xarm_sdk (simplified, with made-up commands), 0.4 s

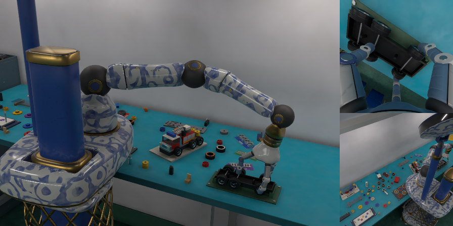R 133 -564 47, 1 23 -97, -10 -97 -23, 104, tips 0 -60 147, 52 30 147, -52 30 147. Base. Camera -1038 -637 757, 88 29 -39, 33 -94 2
arm.set_servo_cartesian([132.7, -564.0, 46.8, -166.9, 0.9, -5.9])
arm.set_gripper_position(624)
arm.move_thumb(0.0, -60.3, 146.6)
arm.move_index(52.1, 30.0, 146.8)
arm.move_middle(-51.9, 30.0, 146.6)
base.move(0.0, 0.0, 0.0)

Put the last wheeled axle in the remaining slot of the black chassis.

arm.set_servo_cartesian([132.8, -564.1, 42.9, -166.9, 0.9, -5.9])
arm.set_gripper_position(615)
arm.move_index(50.3, 29.7, 146.7)
arm.move_middle(-50.1, 30.0, 147.0)
base.move(-0.1, 0.1, 0.0)
